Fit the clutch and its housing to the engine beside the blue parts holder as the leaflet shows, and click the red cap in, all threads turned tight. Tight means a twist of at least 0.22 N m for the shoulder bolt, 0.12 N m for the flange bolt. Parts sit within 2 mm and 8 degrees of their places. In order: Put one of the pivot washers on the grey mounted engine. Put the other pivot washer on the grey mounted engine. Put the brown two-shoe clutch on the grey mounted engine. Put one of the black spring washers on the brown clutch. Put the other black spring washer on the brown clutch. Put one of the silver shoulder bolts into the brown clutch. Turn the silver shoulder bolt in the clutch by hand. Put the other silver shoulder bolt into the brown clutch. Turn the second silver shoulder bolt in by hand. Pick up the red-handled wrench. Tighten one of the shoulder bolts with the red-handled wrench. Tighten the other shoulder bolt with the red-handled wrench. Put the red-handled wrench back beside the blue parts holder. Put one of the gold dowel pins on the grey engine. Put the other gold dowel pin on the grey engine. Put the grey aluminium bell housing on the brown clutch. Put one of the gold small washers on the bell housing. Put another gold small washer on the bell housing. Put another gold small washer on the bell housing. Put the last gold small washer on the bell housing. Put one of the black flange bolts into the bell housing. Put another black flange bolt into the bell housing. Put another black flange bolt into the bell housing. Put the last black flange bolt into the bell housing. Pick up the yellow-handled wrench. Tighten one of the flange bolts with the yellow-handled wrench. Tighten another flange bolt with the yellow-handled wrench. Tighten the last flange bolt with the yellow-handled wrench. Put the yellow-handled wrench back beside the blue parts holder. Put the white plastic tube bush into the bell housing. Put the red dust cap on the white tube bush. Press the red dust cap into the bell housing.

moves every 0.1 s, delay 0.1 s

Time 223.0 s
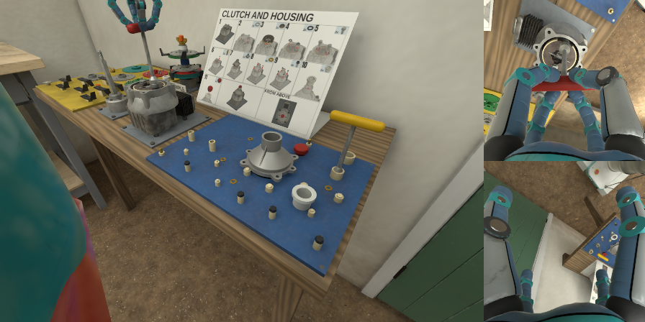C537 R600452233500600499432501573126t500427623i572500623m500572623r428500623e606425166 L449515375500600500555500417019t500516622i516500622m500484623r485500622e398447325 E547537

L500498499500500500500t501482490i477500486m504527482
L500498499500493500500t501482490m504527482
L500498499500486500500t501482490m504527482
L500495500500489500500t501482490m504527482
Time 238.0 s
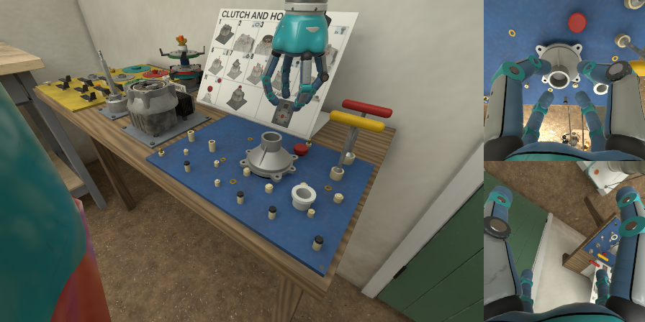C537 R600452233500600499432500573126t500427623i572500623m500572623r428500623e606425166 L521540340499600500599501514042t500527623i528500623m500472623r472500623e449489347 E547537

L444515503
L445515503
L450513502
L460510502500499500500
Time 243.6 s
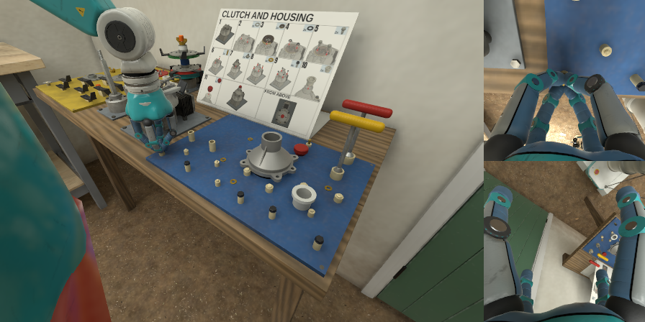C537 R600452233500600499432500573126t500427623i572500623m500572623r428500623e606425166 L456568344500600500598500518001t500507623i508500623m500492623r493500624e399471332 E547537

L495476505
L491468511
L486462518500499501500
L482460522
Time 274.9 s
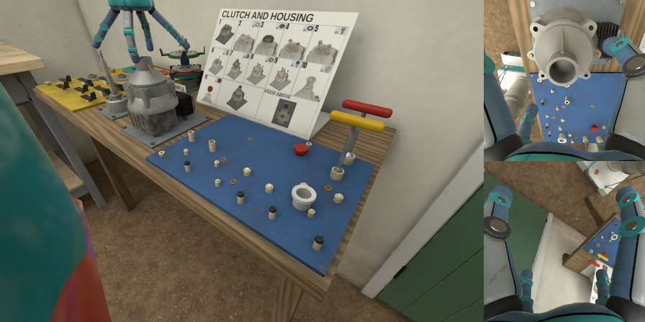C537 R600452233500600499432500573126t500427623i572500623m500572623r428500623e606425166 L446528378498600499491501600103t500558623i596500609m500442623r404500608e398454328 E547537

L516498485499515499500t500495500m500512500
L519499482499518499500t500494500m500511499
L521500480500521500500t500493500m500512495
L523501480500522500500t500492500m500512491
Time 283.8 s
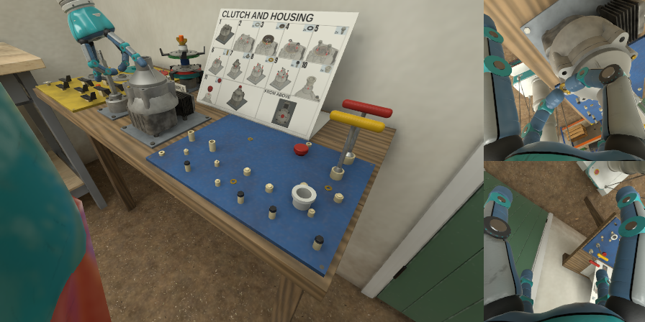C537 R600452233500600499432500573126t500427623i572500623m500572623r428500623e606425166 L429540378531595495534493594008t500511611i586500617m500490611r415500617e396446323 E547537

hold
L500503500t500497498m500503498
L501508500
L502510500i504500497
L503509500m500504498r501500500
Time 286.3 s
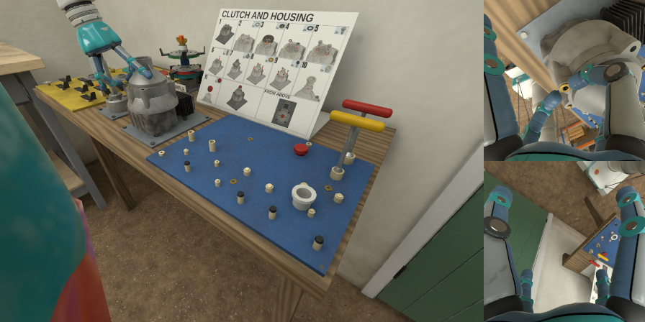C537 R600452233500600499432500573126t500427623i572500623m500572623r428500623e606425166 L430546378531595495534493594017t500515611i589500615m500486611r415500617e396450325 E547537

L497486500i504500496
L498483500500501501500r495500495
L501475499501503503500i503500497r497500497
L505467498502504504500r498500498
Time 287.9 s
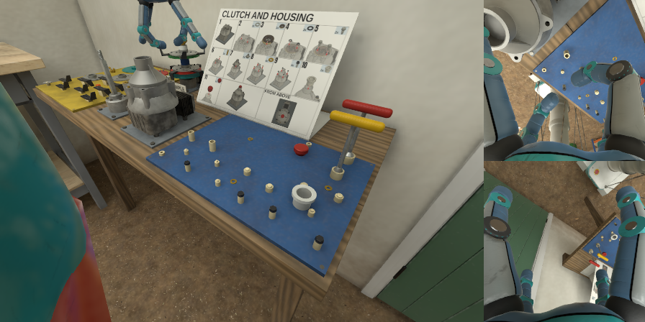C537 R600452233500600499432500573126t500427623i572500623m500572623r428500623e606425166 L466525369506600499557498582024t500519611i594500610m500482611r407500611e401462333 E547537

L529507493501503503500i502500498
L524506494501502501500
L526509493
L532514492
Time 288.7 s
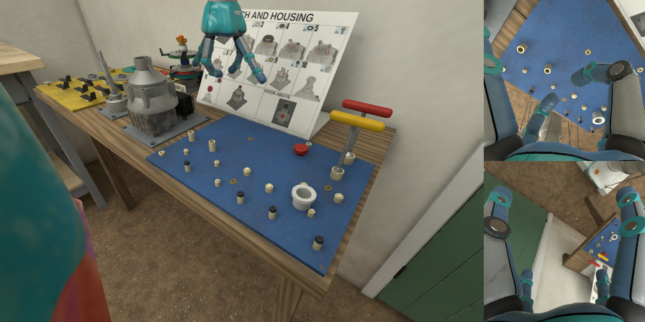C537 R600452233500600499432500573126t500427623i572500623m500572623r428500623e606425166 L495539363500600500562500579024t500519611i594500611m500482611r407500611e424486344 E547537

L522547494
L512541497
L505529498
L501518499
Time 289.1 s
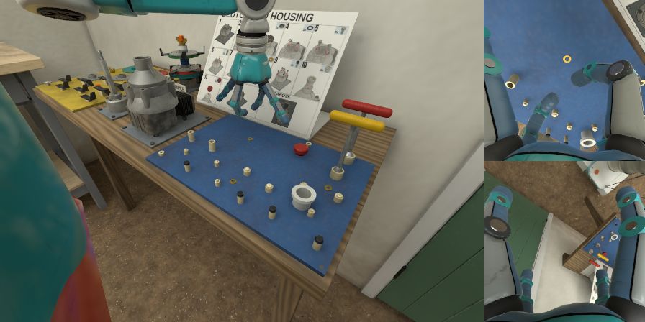C537 R600452233500600499432500573126t500427623i572500623m500572623r428500623e606425166 L506558360500600500562501579024t500519611i594500611m500482611r407500611e435499344 E547537

L499509499
L499504499
hold
hold
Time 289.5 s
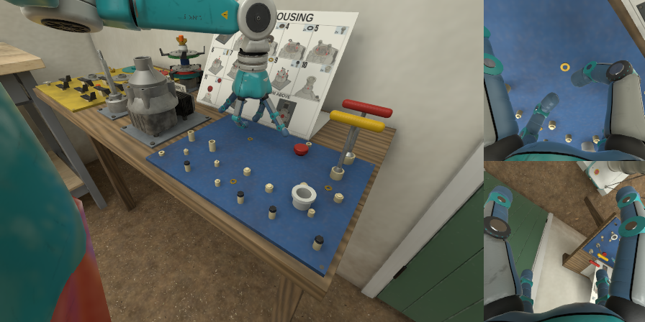C537 R600452233500600499432500573126t500427623i572500623m500572623r428500623e606425166 L507564360500600500562500579024t500519611i594500611m500482611r407500611e436501343 E547537

hold
hold
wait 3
L499505500
L500513500
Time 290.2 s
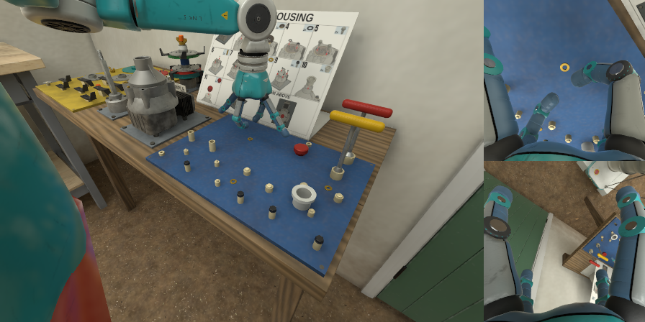C537 R600452233500600499432500573126t500427623i572500623m500572623r428500623e606425166 L507564360500600500562500579024t500519611i594500611m500482611r407500611e436501343 E547537

L500520500
L500522500
L499518499
L499511500
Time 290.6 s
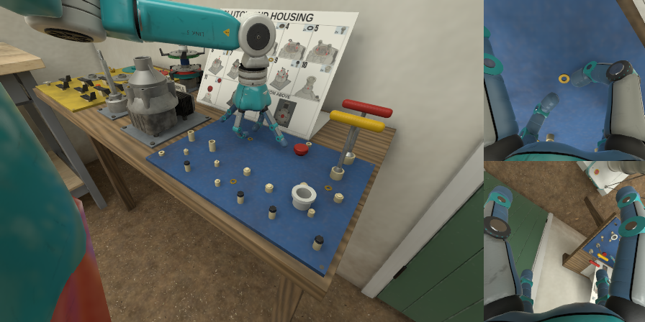C537 R600452233500600499432500573126t500427623i572500623m500572623r428500623e606425166 L507572360500600500561500579024t500519611i594500611m500482611r407500611e437505342 E547537

L500504499
Lr495500496
hold
Lr498500498
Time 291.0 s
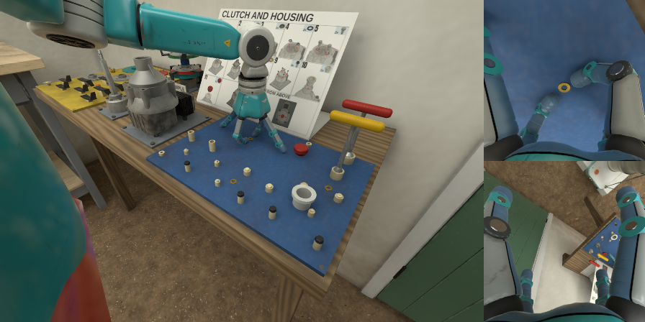C537 R600452233500600499432500573126t500427623i572500623m500572623r428500623e606425166 L507575360500600500562500579023t500518611i594500611m500482611r405500610e438506341 E547537

Lt500496501m500503501
Lt500496500m500504500
Lt500496500m500504500
Lt500496500m500505500
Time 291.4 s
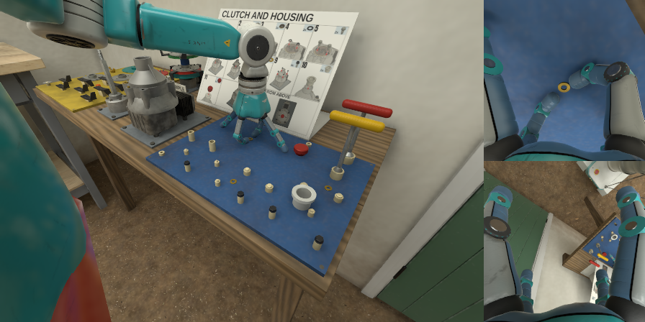C537 R600452233500600499432500573126t500427623i572500623m500572623r428500623e606425166 L507575360500600500562500579018t500515611i594500611m500484611r403500608e438506341 E547537

L499500500
Lt500496501m500504501
Lt500496501m500504501
Lt500496501m500504501
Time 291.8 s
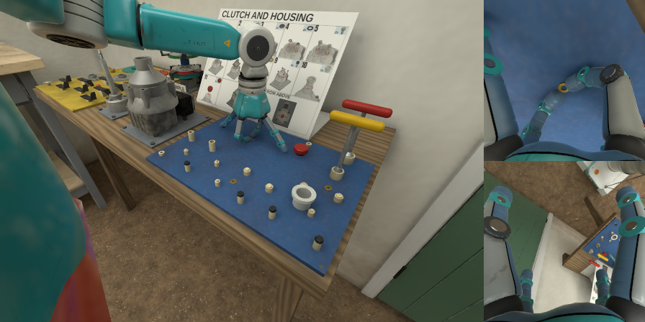C537 R600452233500600499432500573126t500427623i572500623m500572623r428500623e606425166 L507575360500600500562500579009t500511611i594500611m500489610r404500608e438506341 E547537

Lt500500499i502500498m500502499r501500501
Lt500498497i499500500m500505496r505500504
Li498500502
Lt500496498i498500502m500506497r505500504
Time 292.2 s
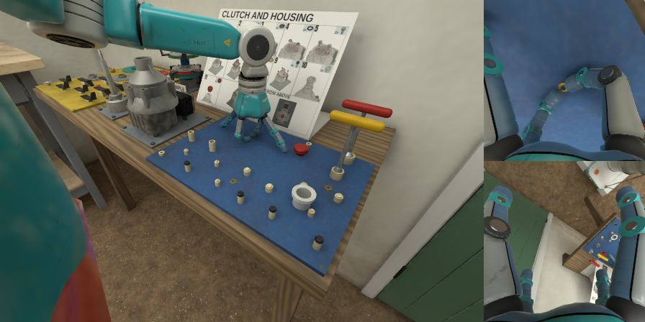C537 R600452233500600499432500573126t500427623i572500623m500572623r428500623e606425166 L507575360500600500562500579008t500510611i593500612m500489611r405500609e438506341 E547537

Li498500502r505500504
hold
hold
L499497499i498500502r505500504
L499493499
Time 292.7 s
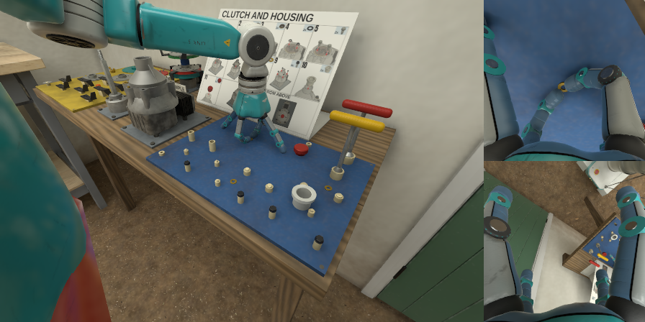C537 R600452233500600499432500573126t500427623i572500623m500572623r428500623e606425166 L507575360500600500562500579007t500510611i591500613m500489611r408500612e438506341 E547537

L499487500499501500500r505500504
L498480501r505500503
L495470503498502499500
L489461505497503498500
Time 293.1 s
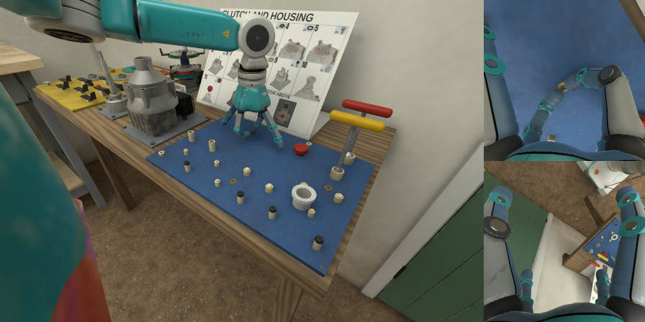C537 R600452233500600499432500573126t500427623i572500623m500572623r428500623e606425166 L506570360500600499562501578007t500510612i589500615m500489612r413500616e437504342 E547537

L479454510496504498500i499500501r503500502
L469452515495504498500
L462456519494505497500
L459464521495505498500
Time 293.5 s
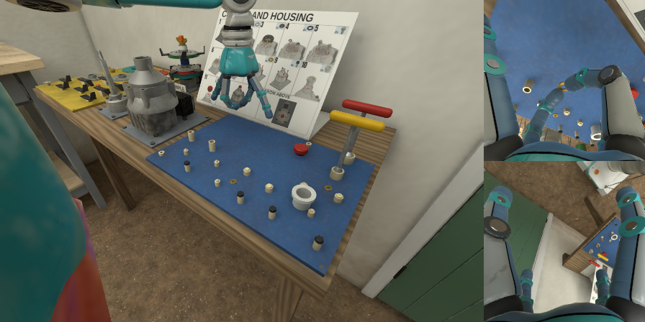C537 R600452233500600499432500573126t500427623i572500623m500572623r428500623e606425166 L498552365503600494566503575007t500510612i588500615m500489612r417500618e428493344 E547537

L464473519496504498500
L471481515497503498500
L476487512497502499500
L479489511498502500500
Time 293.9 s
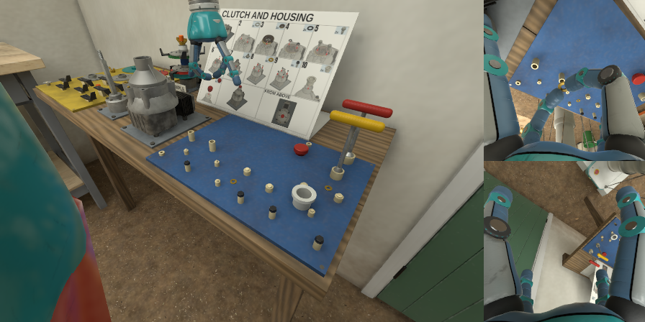C537 R600452233500600499432500573126t500427623i572500623m500572623r428500623e606425166 L483540373506599487571505570007t500510612i588500616m500489612r418500619e417484342 E547537

L476488511498502499500
L473486513498502498500
L474487513498502499500
L477489511498502499500
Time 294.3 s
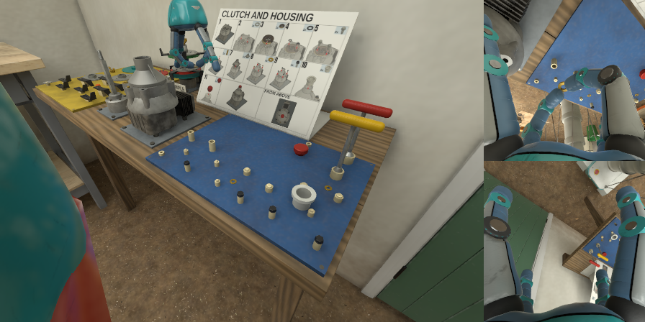C537 R600452233500600499432500573126t500427623i572500623m500572623r428500623e606425166 L473535378508598484573505568007t500510612i588500616m500489612r418500619e412479341 E547537

L479490511498502499500
L476490512497502499500
L468489516497503498500
L460489520497504498500
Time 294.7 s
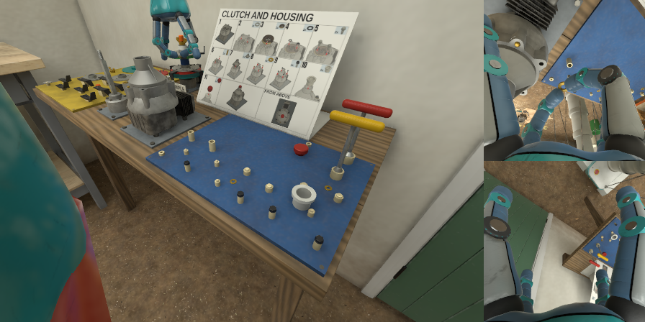C537 R600452233500600499432500573126t500427623i572500623m500572623r428500623e606425166 L463531383509598480575507565007t500510612i588500616m500489612r418500619e410476339 E547537

L458495521496503498500
L462504520496503498500
L471515515497503498500
L480521510498503498500
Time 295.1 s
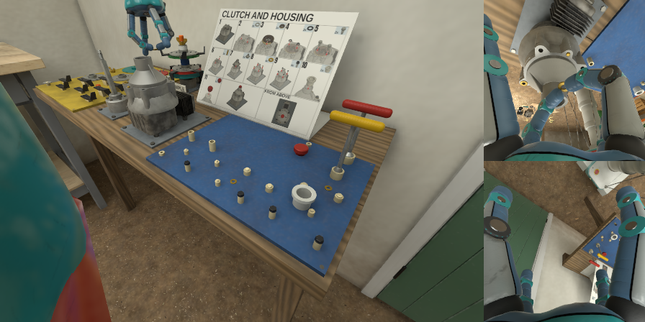C537 R600452233500600499432500573126t500427623i572500623m500572623r428500623e606425166 L447530392512596474579507561007t500510612i588500616m500489612r418500619e410476340 E547537

L489520505499502499500
L496515501499501500500
L499509500499501500500
L500504500
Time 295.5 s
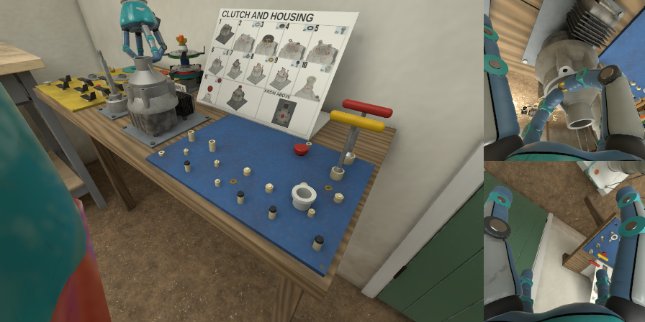C537 R600452233500600499432500573126t500427623i572500623m500572623r428500623e606425166 L441538395513595471581507559007t500510612i588500616m500489612r418500619e413481341 E547537

hold
hold
hold
L500502498
L502506495
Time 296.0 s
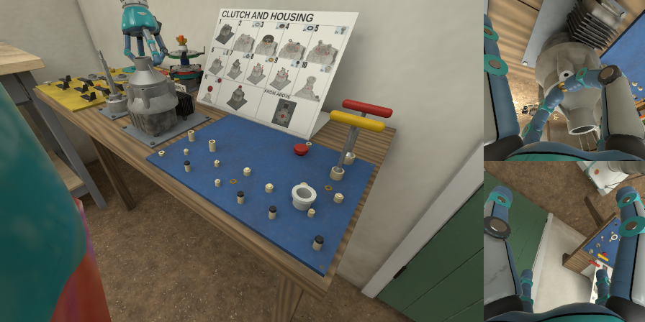C537 R600452233500600499432500573126t500427623i572500623m500572623r428500623e606425166 L441540395513595471581507558007t500510612i588500616m500489612r418500619e413481341 E547537

L502509494
L502509495
L502507497501500499500
L501505497
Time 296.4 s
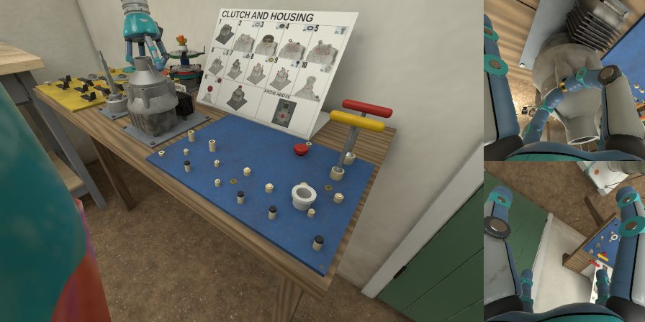C537 R600452233500600499432500573126t500427623i572500623m500572623r428500623e606425166 L442544393513595471581507558007t500510612i588500616m500489612r418500619e412483340 E547537

hold
L499500499
hold
hold
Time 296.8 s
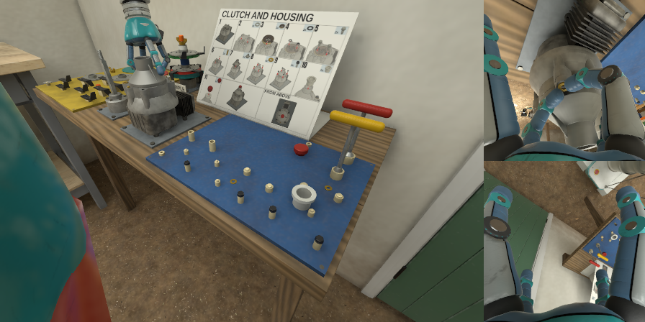C537 R600452233500600499432500573126t500427623i572500623m500572623r428500623e606425166 L443545392513595472581506558007t500510611i588500616m500489612r418500619e411483340 E547537

Lt500498499m500503498
Lt500500501m500501500
Lt500502500m500498500
Lt500503500m500497500
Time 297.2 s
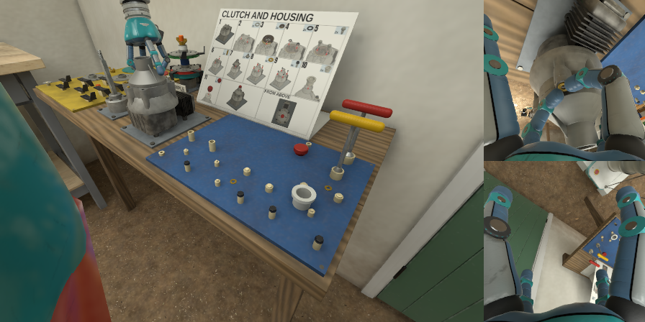C537 R600452233500600499432500573126t500427623i572500623m500572623r428500623e606425166 L443545392513595472581506558007t500510611i588500616m500489612r418500619e411483340 E547537

Lt500504500m500496500
hold
Lt500504501
hold
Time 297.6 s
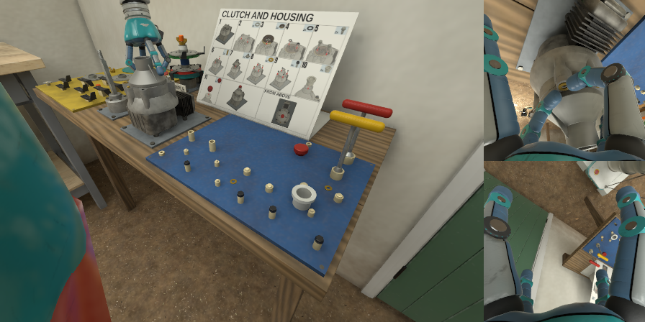C537 R600452233500600499432500573126t500427623i572500623m500572623r428500623e606425166 L442545392513595472581506558014t500513611i588500616m500486612r418500619e411483340 E547537

hold
hold
L500494501t500503500i502500498m500495500r497500498
L499490502i505500496m500494500r492500494
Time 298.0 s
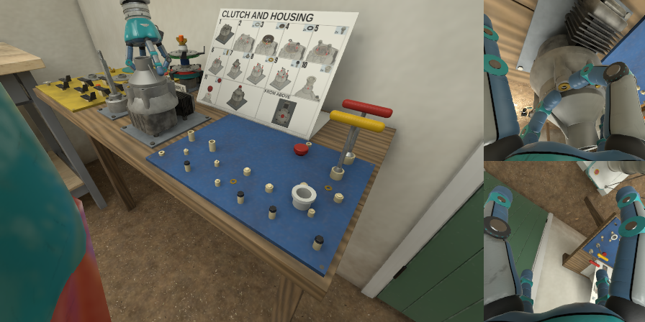C537 R600452233500600499432500573126t500427623i572500623m500572623r428500623e606425166 L443545392513595471581506558017t500516612i588500616m500485612r418500619e411483340 E547537

L498486502500499501500i507500494m500496500r490500493
L499483501501497502500m500499500r490500493
L501475499502493503500i506500495r493500495
L503467495503490504500r496500497
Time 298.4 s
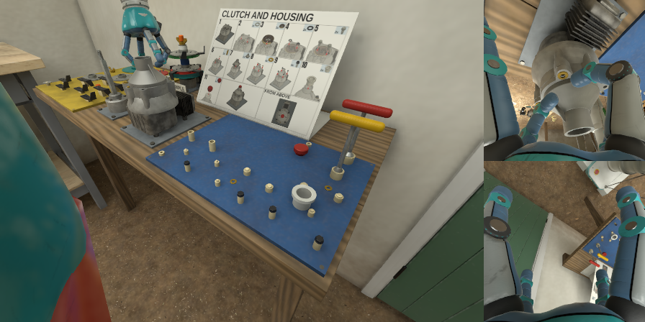C537 R600452233500600499432501573126t500427623i572500623m500572623r428500623e606425166 L442539393512595473579507561024t500518611i591500613m500481612r407500611e411481340 E547537

L508462488504487505500i505500496
L514463480504485506500r499500499
L522472471505484506500i503500497
L528484464505483506500
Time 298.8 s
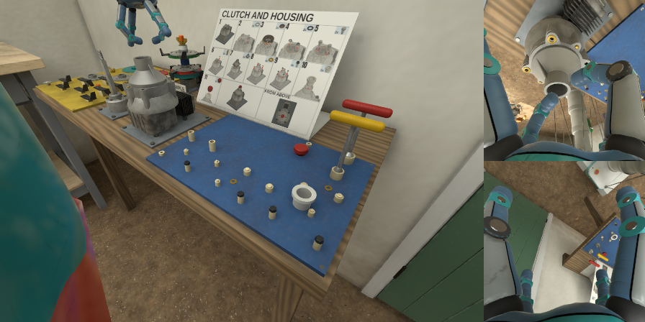C537 R600452233500600499432501573126t500427623i572500623m500572623r428500623e606425166 L447524387509598480564509576024t500518611i595500610m500481612r405500609e405470336 E547537

L528496461505483505500i501500499
L526503464504484504500r498500498
L521506471503488502500
L517507478503490502500
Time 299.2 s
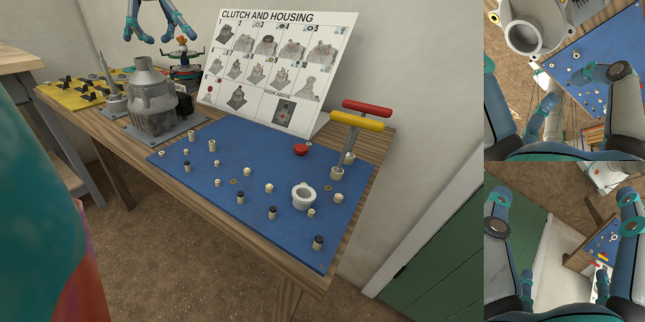C537 R600452233500600499432500573126t500427623i572500623m500572623r428500623e606425166 L458524372505599489544508589024t500518611i596500608m500481612r405500610e400460332 E547537

L516508478503490502500
L518509474504489502500
L524513467505485503500
L531517459506482503500
